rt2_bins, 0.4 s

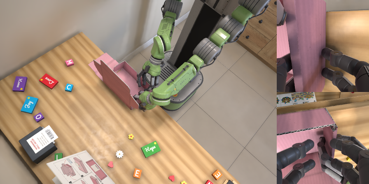R 611 78 93, 45 19 -87, 3 97 23, 24, tips 18 -21 146, 18 19 148, -18 21 147, -18 -21 147. L 669 111 22, -1 -37 -93, 4 93 -37, 7, tips 18 4 145, 18 -18 146, -18 -17 146, -18 5 145. Base. Camera 1129 355 1140, -40 -24 -89, -70 70 13

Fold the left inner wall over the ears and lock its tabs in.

0 128 126 120 128 128 128 236 128 128 128 128 128 128 128 128 128 128 128 128 128 128 128 128 128 128 255 128 128 128 128 128 127 128 128 127 128 128 128 128 128 128
